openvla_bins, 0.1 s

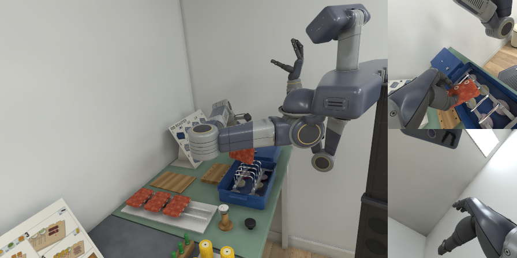R 404 -351 1035, -63 -76 16, 57 -60 -57, 96, tips 15 -12 123, 21 106 124, 4 106 125, -13 107 122, -28 104 102. L 225 80 1082, 11 95 29, -64 29 -71, 7, tips 15 -36 124, 16 -71 125, 7 -45 63, -11 -42 56, -22 -41 51. Base. Camera 694, -13 -94 -33

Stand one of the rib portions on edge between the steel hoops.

128 128 128 128 128 128 255 128 128 128 128 128 128 128 128 128 128 128 128 128 128 128 136 123 133 129 121 118 0 128 128 128 128 128 128 128 128 128 128 128 128 128 128 128 128 128 128
